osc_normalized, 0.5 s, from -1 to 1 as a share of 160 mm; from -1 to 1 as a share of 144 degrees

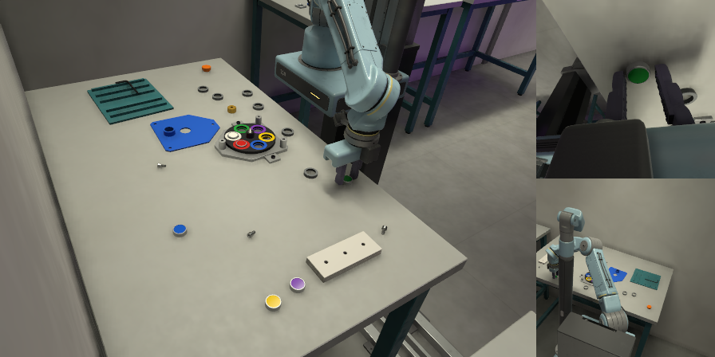R 382 524 17, 0 0 -100, 100 0 0, 30. Base. Camera 923 1000 543, -44 -65 -62, -85 52 6

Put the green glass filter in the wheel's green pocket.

[0.004, 0.003, 0.000, 0.000, 0.000, 0.000, 0.47, 0.000, 0.000, 0.000]
